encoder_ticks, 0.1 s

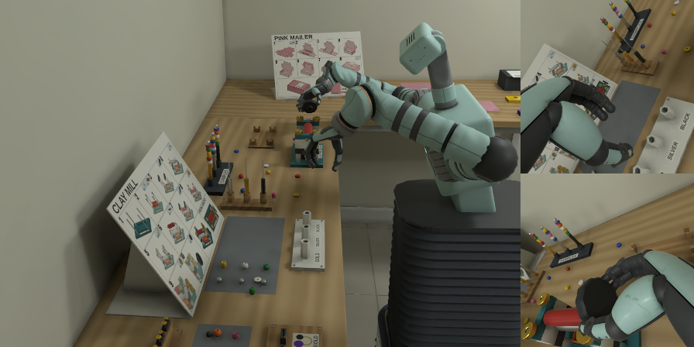R joints 15 75 23 108 138 -73 77, 497 -317 152, -4 95 -31, 94 -6 -33, 46, tips 14 10 104, 20 69 105, 5 69 105. L joints 82 119 -40 114 143 -80 24, 452 359 229, 0 0 -100, -90 43 0, 40, tips 12 -13 104, 20 -66 105, 5 -66 105. Torso joints 128. Base. Camera 475 1576 783, 10 -90 -43, -99 -10 -2
2223,2903,2309,3276,3619,1223,2925,46,14,10,104,20,69,105,5,69,105,2978,3405,1590,3341,3680,1137,2324,40,12,-13,104,20,-66,105,5,-66,105,128,0,0,2048

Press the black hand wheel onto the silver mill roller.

2189,2815,2313,3192,3677,1186,2846,32,15,40,97,18,53,103,5,51,100,2977,3404,1589,3343,3677,1138,2324,40,13,-13,104,20,-66,105,5,-66,105,129,0,0,2048
